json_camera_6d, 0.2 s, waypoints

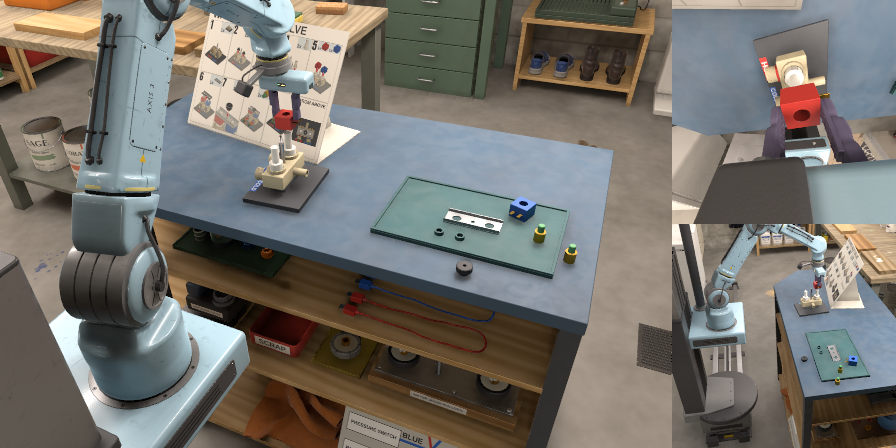R -119 -233 1186, 5 80 60, 93 18 -32, 35. Base. Camera 675, -3 -80 -59
{"arm": {"position": [-0.119, -0.233, 1.186], "rotation": [0.362, -0.572, 0.736, 0.931, 0.183, -0.316], "gripper": 0.035}, "base": [0.000, 0.000, 0.000]}

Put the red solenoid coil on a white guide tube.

{"arm": {"position": [-0.120, -0.231, 1.189], "rotation": [0.361, -0.572, 0.737, 0.931, 0.184, -0.314], "gripper": 0.000}, "base": [0.000, 0.000, 0.000]}
